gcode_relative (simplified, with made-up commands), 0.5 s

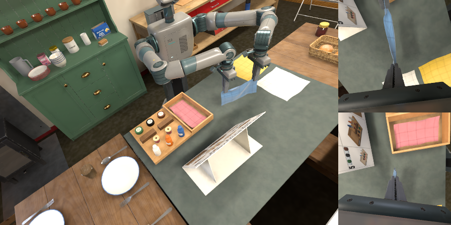R 630 33 189, 1 0 -100, -99 12 -1, 2. L 653 228 189, 0 0 -100, -99 12 0, 2. Base. Camera 1268 -492 985, -64 16 -75, 44 88 -19

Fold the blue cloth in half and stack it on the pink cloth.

T1 G91 G1 X-77.7 Y-59.3 Z0.6 A0.0 B0.0 C-16.0 S3.2
T2 G91 G1 X-25.0 Y-76.1 Z0.0 A0.2 B-0.2 C-16.2 S3.2
